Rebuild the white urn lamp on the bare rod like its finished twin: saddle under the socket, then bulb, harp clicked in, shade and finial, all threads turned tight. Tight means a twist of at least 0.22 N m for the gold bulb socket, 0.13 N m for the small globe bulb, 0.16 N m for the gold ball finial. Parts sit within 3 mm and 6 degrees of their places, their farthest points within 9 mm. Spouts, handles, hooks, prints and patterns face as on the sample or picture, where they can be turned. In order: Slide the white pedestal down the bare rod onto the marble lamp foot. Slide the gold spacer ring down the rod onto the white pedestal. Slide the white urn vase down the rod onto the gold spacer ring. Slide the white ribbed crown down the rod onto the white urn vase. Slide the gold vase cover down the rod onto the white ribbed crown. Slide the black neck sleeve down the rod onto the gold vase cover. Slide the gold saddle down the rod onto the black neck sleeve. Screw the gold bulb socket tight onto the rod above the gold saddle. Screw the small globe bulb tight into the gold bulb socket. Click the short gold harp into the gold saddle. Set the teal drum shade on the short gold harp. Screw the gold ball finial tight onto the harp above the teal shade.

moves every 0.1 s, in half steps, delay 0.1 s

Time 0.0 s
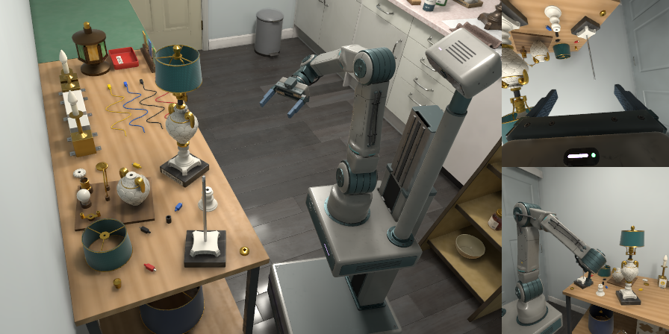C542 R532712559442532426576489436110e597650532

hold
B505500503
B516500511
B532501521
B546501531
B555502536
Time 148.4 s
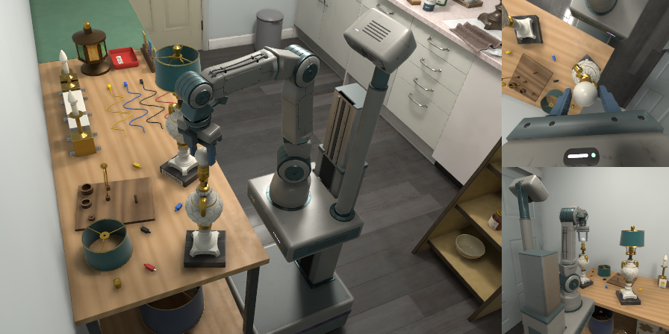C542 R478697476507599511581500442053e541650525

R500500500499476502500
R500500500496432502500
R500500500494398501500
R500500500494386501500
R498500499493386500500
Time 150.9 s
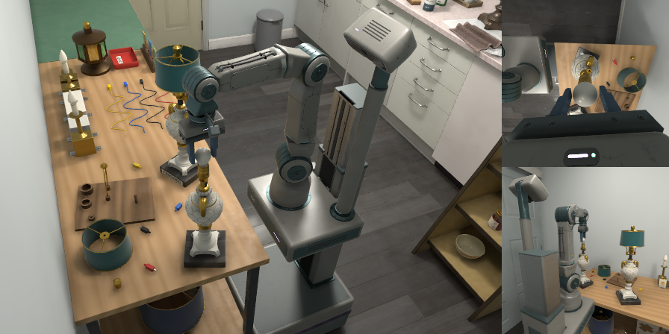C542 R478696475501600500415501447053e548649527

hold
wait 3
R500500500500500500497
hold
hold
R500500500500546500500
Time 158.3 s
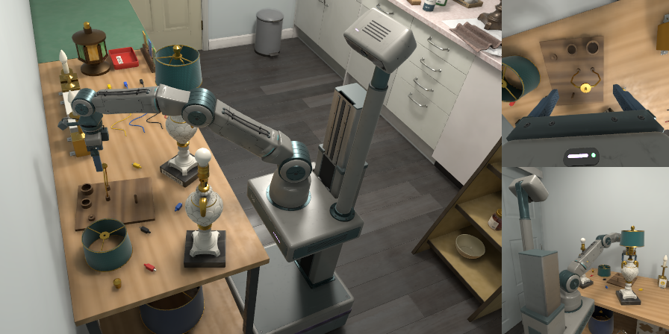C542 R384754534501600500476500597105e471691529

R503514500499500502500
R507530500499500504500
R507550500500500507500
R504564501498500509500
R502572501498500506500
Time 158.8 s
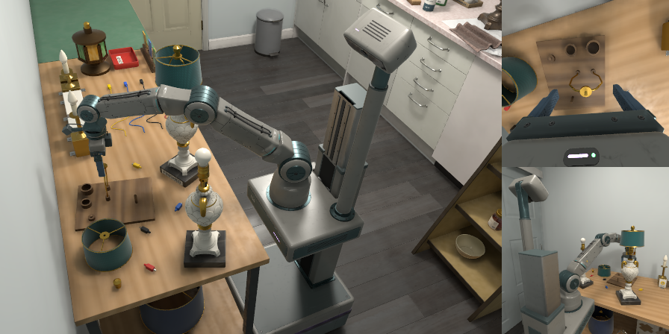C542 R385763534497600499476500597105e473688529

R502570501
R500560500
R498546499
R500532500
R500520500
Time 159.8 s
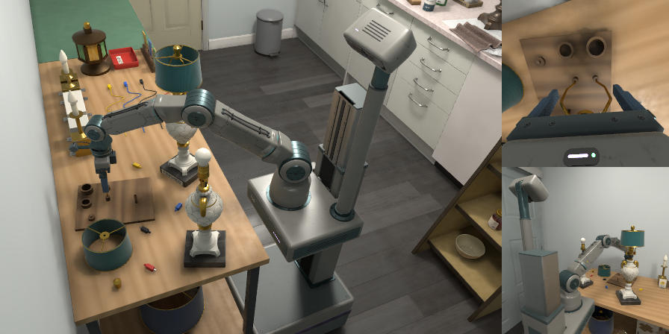C542 R385779534496600499476500597090e470692529

hold
hold
R500500500500500500494
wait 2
R500482500
R501464498
R508442493
R519432485500502500500
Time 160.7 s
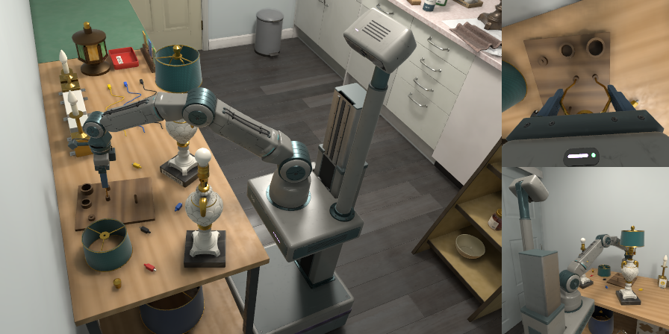C542 R385772533495600498476500597084e472689529

R539416469
R557406455500504497500
R569402442500506497500
R573406438500506497500
R577408436500506497500
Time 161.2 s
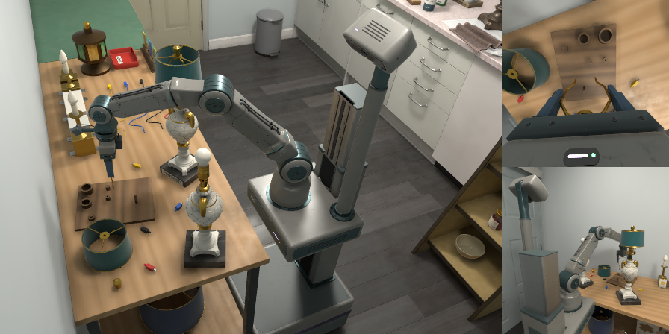C542 R399749521496600498480501598084e488672523

R579410437501506496500
R580414435501506496500
R580416432500506497500
R582418432500508497500
R585418432500508497500
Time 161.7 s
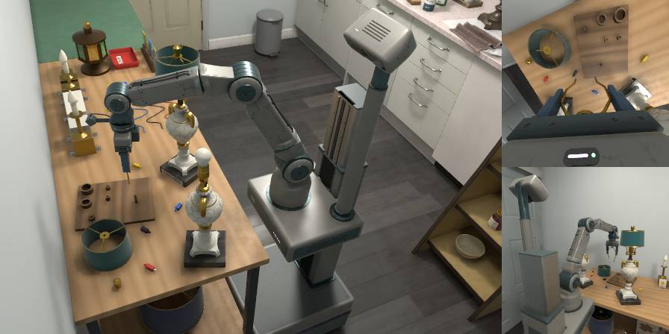C542 R418728506498600499485501599084e504662519

R587420433500506497500
R589420437500506497500
R590422438501506496500
R592424439501506496500
R595426442
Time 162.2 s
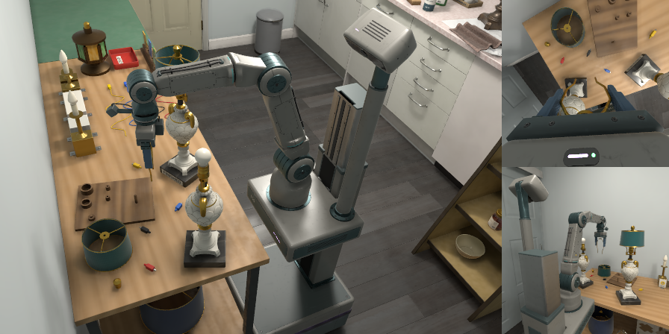C542 R441708489500600500491500600084e522654519

R599426447498504499500
R601432454501504498500
R598442461501504498500
R582464475
R567484488
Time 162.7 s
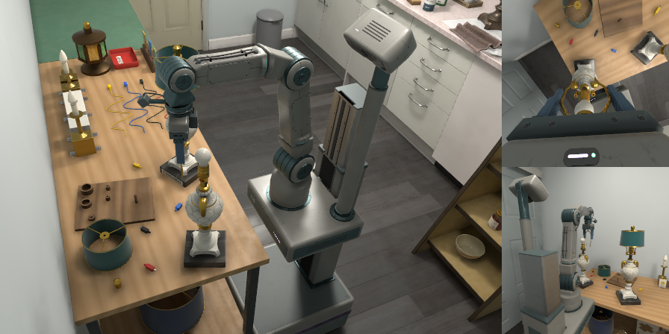C542 R467690476500600500495500600084e537650523

R552498497
R540504500
R527506501
R517504501
hold
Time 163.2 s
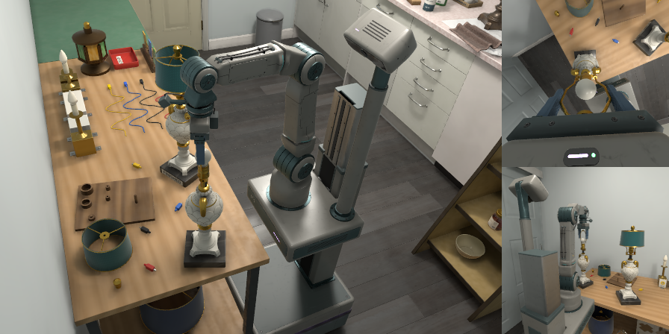C542 R478690475501600500495500600084e545649528

hold
hold
R499508502
R499516502
R499518502
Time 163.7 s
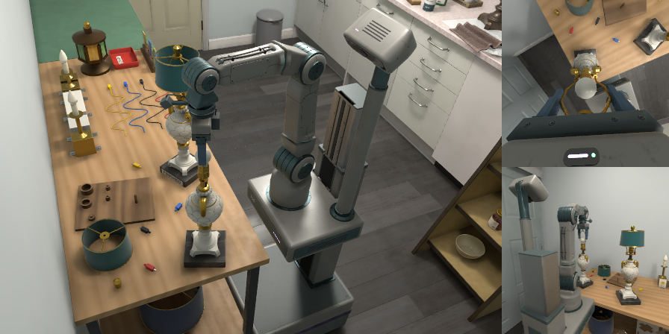C542 R478692475501600500495500600084e546649528

R500516500
R500516500
R500514500
R500514500
R500514500
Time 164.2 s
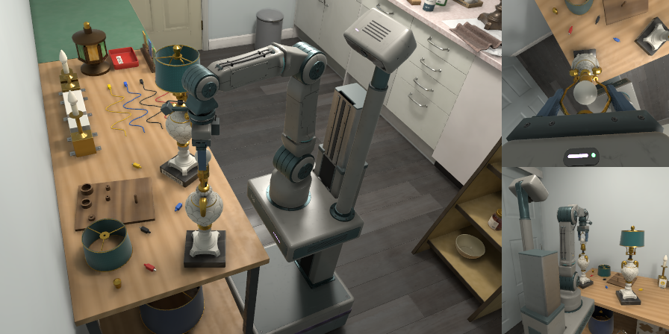C542 R478696475501600500495500600084e547649529

R500514500
R498516499
hold
R500518500
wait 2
R501510498
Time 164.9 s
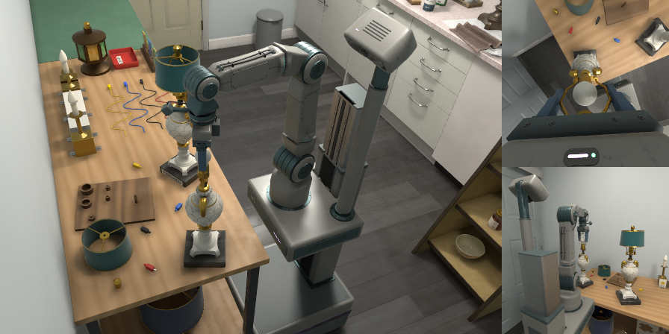C542 R478696476500600500495500600084e547649529

R501504498
R500500500500500497500
R500496500
hold
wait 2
R501494498500500500513
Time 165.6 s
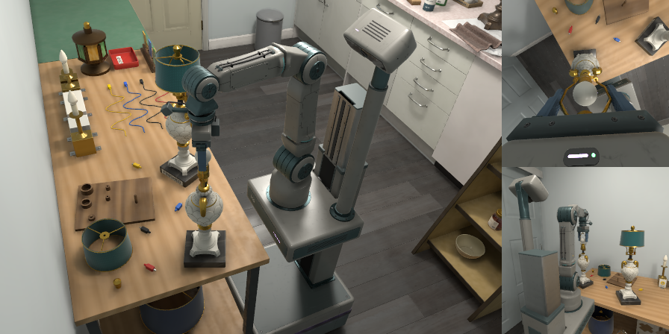C542 R478696476501600500495500600084e547649529

hold
hold
hold
R497502500
hold
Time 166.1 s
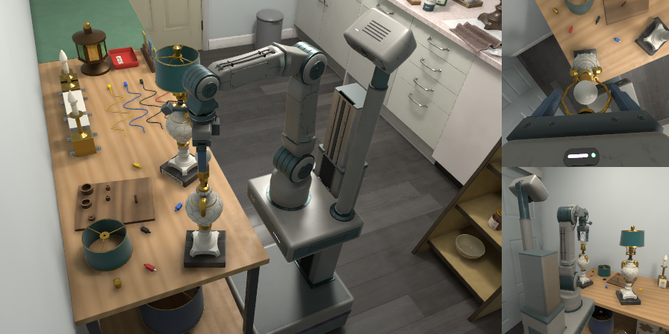C542 R478696475501600500495500600097e547649529

hold
hold
R517490501
R534478501
R550464503499496502500
R556454503498490503500
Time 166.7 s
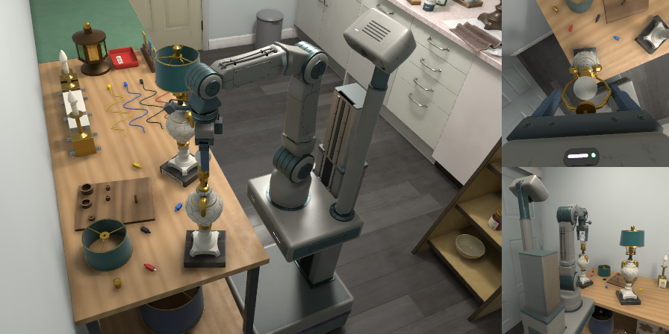C542 R482694475501600500495500600097e549649530

R548436504495480506500
R532420504496474509500
R496418502494470511500
R460430497494468511460
R422458490493462512460
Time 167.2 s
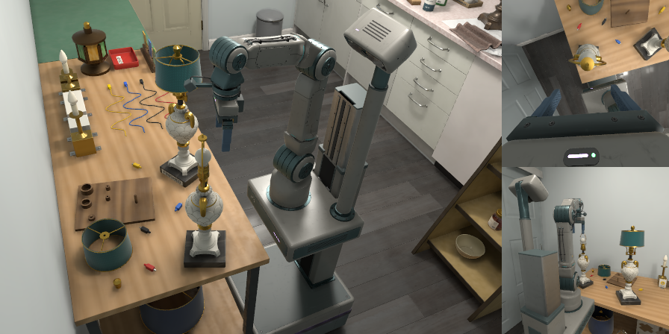C542 R489674476494600495474503596097e552649533

R394486484492456514460
R379518480489450514487
R377546479489446514500
R383566481488446516500
R391578482489446514500
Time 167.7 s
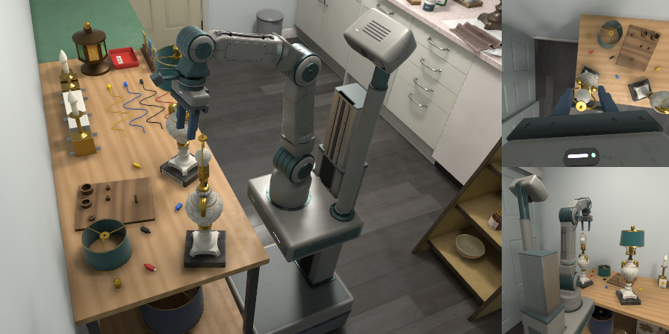C542 R461677472487597482435506576048e539650525

R397588484490448513500
R403596486490450510500
R410600489490452510500
R413604491491456508500
R418608492494460505500
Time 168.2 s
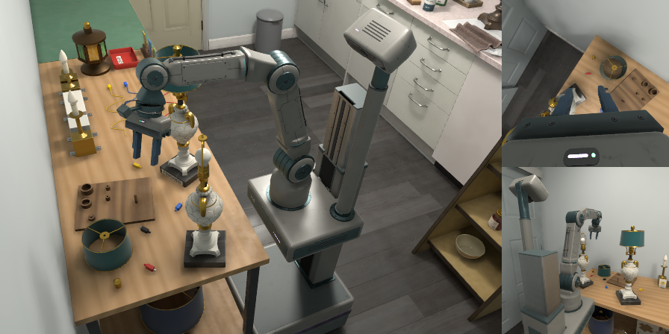C542 R438697468489594468409504542048e526653519

R420608496492464504500
R424610500493466502500
R428610505495470504500
R431614505498474503500
R434614507496478502500
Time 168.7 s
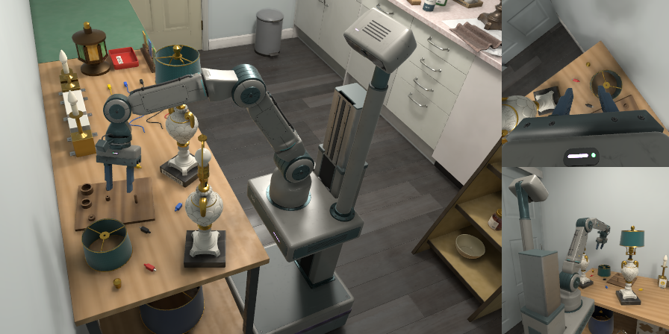C542 R418726468498592461401502511048e503663515

R436616511496482502500
R440616512498484503500
R453612509498488503500
R465606503499492502500e448556493
R479584501499494502500e465542490
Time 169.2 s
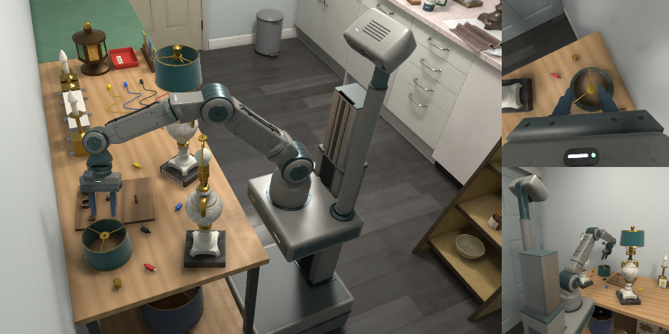C542 R401759471504591458400501493048e480682514

R492558497
R500526497
hold
hold
hold
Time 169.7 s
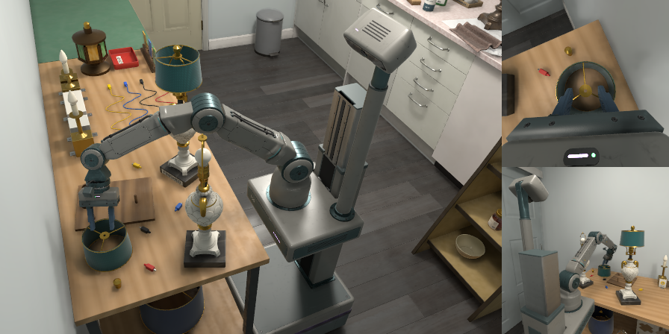C542 R399769470504591458400500491048e477685514

hold
R500514497
R501528496
R502536494
R502532494
R501524496
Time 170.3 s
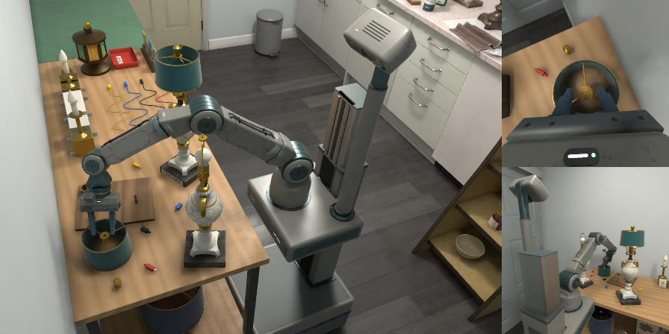C542 R400776469504591458400500491048e476687513

R500518497
R498510499
R500504500
hold
R500498500500500500478
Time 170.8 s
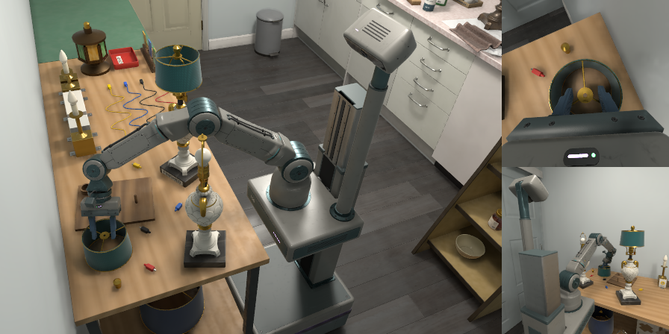C542 R399778469504591458400500491048e475689513

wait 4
R500500500500500500496
hold
hold
R500482500
R500460500
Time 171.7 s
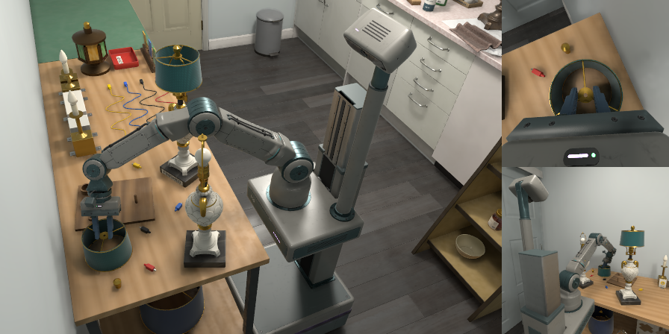C542 R399778469504591458400500491029e475688513

R506426502500504500500
R515404504500508500500
R525384507500512500500
R534376508500514500500
R537372511500516500500
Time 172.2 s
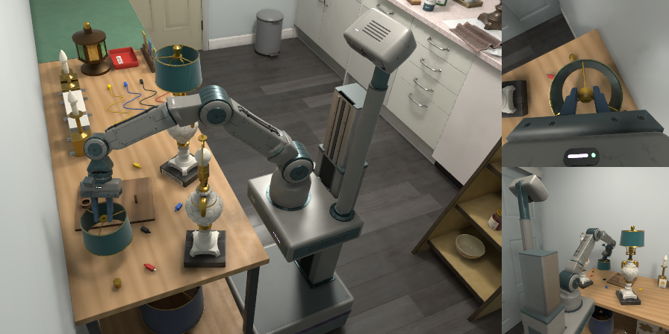C542 R403755470501591458400500498029e483679514

R539372512500518500500
R540374513500520500500
R542374514500522500500
R542374514500524500500
R541374516500526500500
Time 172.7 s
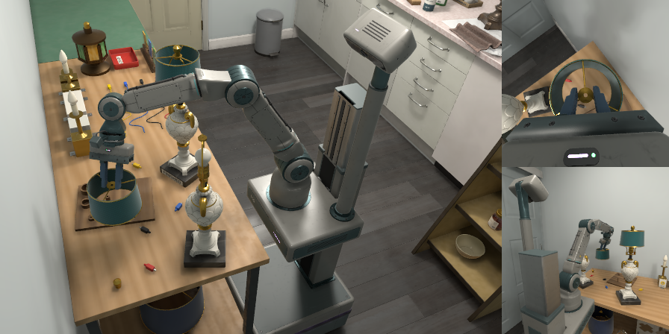C542 R414719473492591459402499519029e505661518

R542374514500528497500
R545376514500530497500
R545378514500530500500
R547378514500530500500
R553378513500530500500
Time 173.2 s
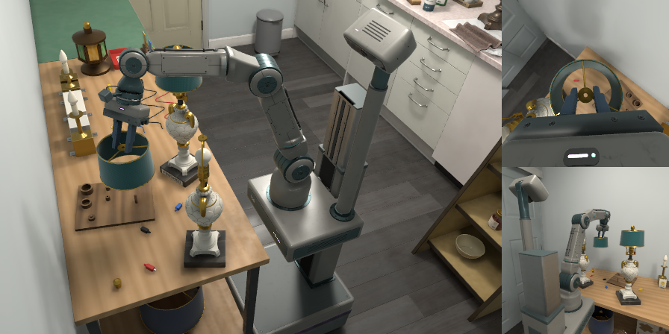C542 R426686477482591462410500544029e519655521

R557382511500532500500
R565386507500532500500
R572390505500532500500
R584400502500530500500
R595412497500530500500
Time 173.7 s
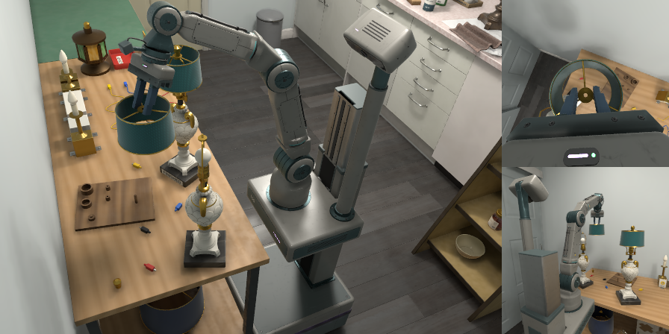C542 R442659479472591469425500566029e528652522

R609432493500528500500
R615456488500526500500
R613492484498522499500
R601522484498516499500
R565550487501510498500
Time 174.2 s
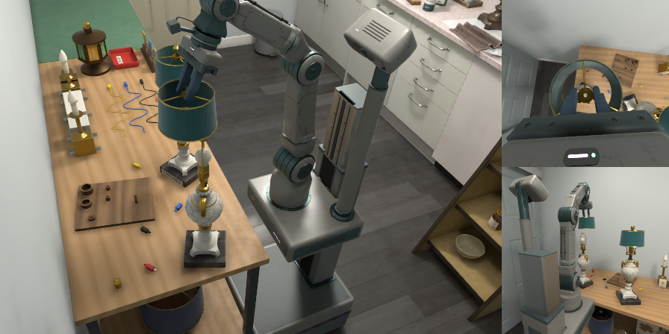C542 R472649475465591476443500582029e549649531

R532568494501506498500
R510582497
R503582500500502500500e530504536
R500568500
R500548500
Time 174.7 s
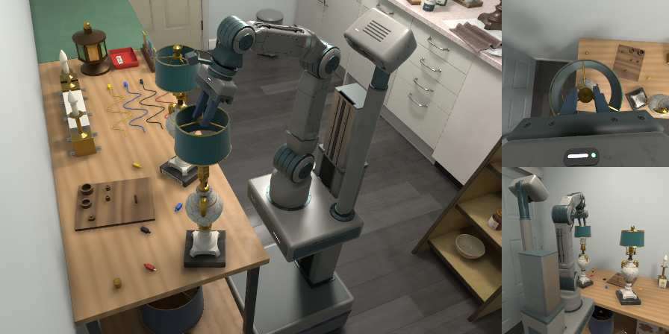C542 R477668474465591478446499584029e559650540

R499530502
R500516500
R500508500
hold
hold
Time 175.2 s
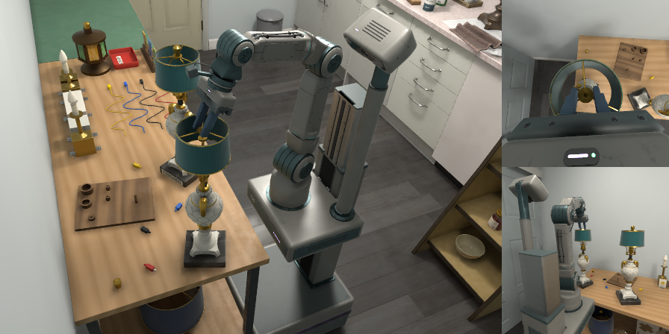C542 R477673474465591478446499584029e560650541

hold
R499506502
R499514502
R500516500
R500514500
R500512500
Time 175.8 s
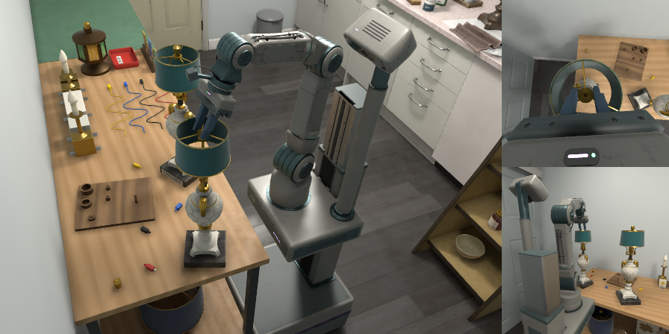C542 R477676474465591478446499584029e561650541

R500512500
R500512500
R500510500
R500506500
hold
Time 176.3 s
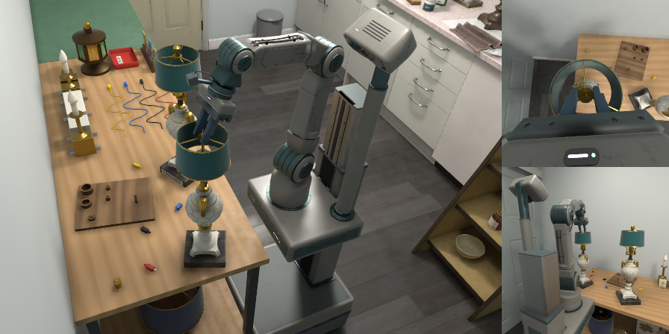C542 R477678474465591478446499584029e562650542

hold
R500502500500498500512
hold
hold
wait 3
R500486500
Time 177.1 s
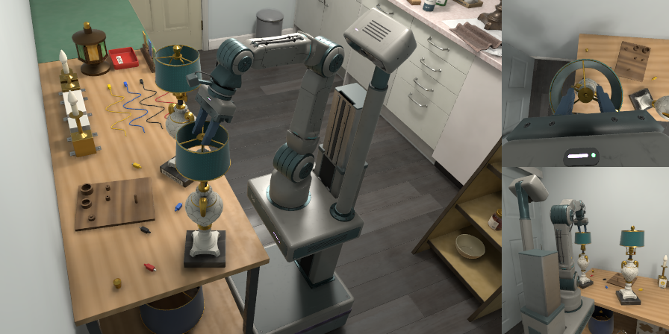C542 R477679474465591478445499584041e562650542

R500472500
R500466500
R500468500
R500478500
hold
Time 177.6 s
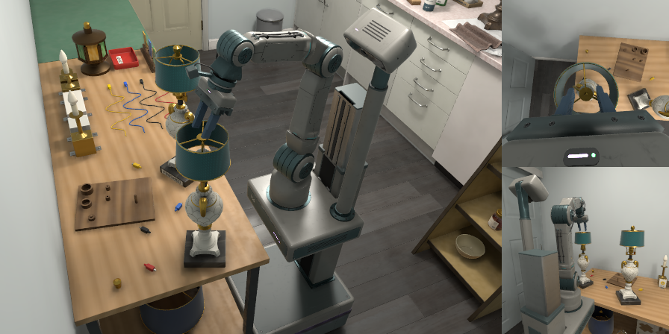C542 R477672474465591478445499584041e560650541

hold
hold
R500496500
R500482500e500482500
R500466500e500464500
R500454500e500454500
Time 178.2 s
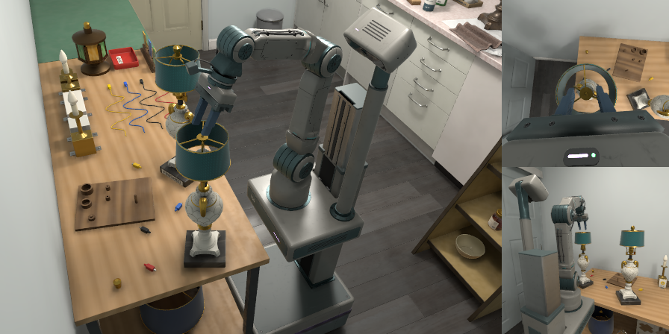C542 R477669474465591478445499584041e560646540

R500452500e498456499
R500458500e500458500
R500472500e502466501
hold
hold
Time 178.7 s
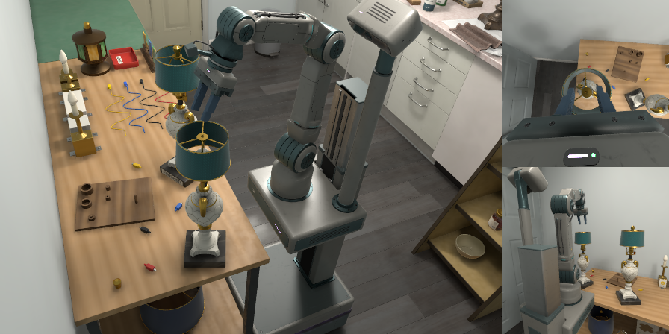C542 R477659474465591478445499584041e560637541

hold
hold
hold
B499500502
B496500507
B490500516
